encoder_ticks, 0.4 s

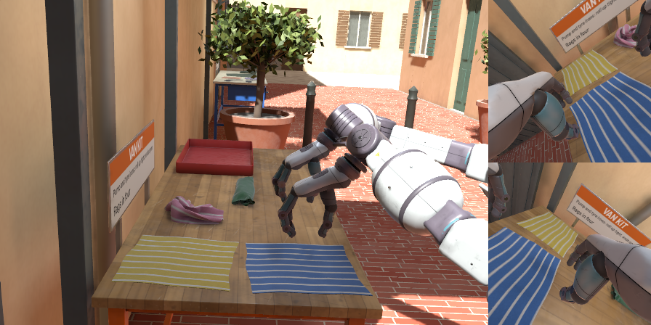R joints 134 44 -81 110 65 -83 62, 791 -110 1002, 3 0 -100, 100 5 3, 56, tips 21 20 153, 30 96 154, 6 96 154. L joints 123 45 -67 110 60 -91 58, 792 140 1003, 4 1 -100, -100 2 -4, 55, tips 21 -20 153, 30 -96 155, 5 -96 155. Torso joints 269. Base. Camera 958 1258 1459, -1 -97 -26, -100 -1 4
3568,2550,1128,3294,2785,1099,2757,56,21,20,153,30,96,154,6,96,154,3447,2556,1285,3301,2727,1014,2706,55,21,-20,153,30,-96,155,5,-96,155,269,0,0,2048

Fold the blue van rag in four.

3567,2552,1129,3295,2785,1100,2757,56,22,19,153,30,96,154,6,97,154,3448,2555,1285,3301,2726,1013,2707,55,21,-20,153,30,-96,155,5,-96,155,269,-2,26,2049
